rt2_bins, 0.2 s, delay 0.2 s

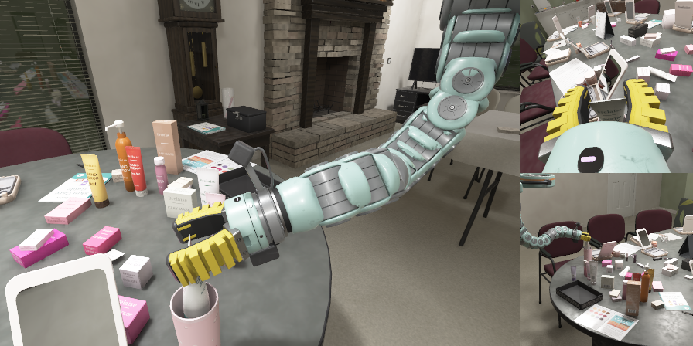R 335 541 951, 46 84 -27, 87 -49 -2, 48. Camera 69 641 1171, 70 -58 -42, -64 -77 -1

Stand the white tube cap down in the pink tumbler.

0 128 128 113 128 128 128 136
